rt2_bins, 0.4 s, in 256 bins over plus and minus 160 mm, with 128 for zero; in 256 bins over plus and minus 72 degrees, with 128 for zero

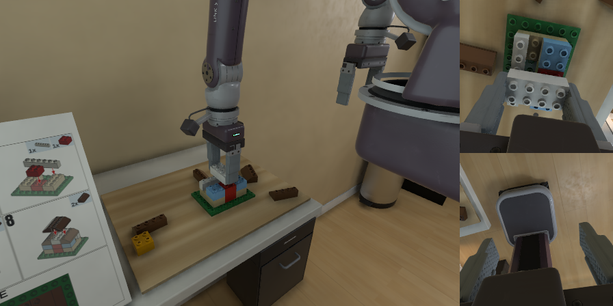R 331 -115 228, 0 0 -100, 0 -100 0, 94. L 394 234 82, 0 0 -100, -100 -9 0, 63. Base. Camera -39 471 379, 77 -45 -45, -51 -86 1

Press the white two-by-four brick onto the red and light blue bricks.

0 128 128 128 128 128 128 0 129 128 120 128 128 128 134 128 128 128
